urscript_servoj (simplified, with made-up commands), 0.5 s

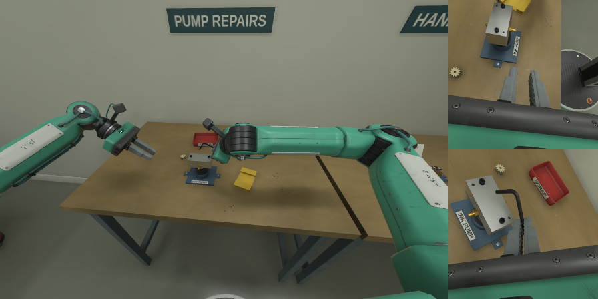R joints 90 33 -87 121 -134 71 25, 600 -17 968, 69 33 -64, 71 -46 53, 4. L joints 74 56 -62 98 -54 81 -60, 567 215 986, -14 -74 -65, -98 18 0, 18. Torso joints 521. Camera 141 -7 1324, 78 -8 -62, -9 -100 0
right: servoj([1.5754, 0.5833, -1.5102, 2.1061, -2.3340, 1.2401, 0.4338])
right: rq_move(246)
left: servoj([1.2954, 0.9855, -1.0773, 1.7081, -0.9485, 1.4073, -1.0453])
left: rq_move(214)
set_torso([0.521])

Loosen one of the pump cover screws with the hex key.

right: servoj([1.7554, 0.4131, -1.7168, 2.0424, -2.5300, 1.2446, -0.0110])
right: rq_move(254)
left: servoj([1.3041, 0.9831, -1.0748, 1.7069, -0.9458, 1.4127, -1.0370])
set_torso([0.516])
